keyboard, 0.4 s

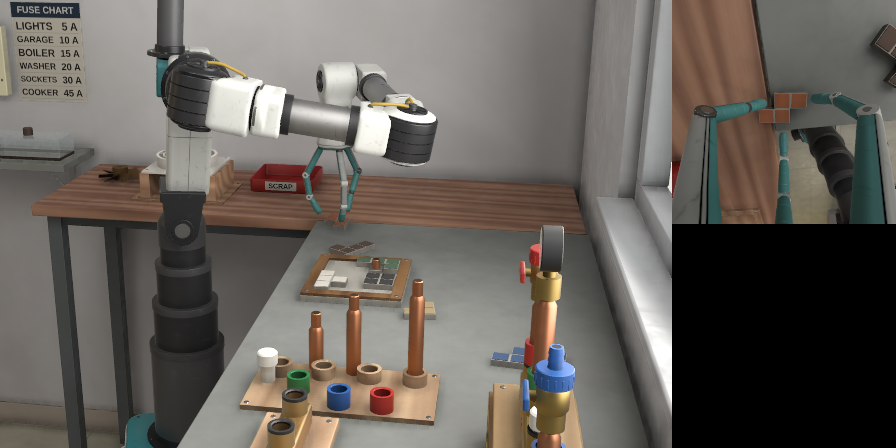R 0 611 2017, 0 100 0, -71 0 -70, 72, tips 0 -37 200, 46 26 199, -33 19 200. Base. Camera 645, 0 30 95, 100 0 0

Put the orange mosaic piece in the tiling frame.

> a2 f6 s1 x1
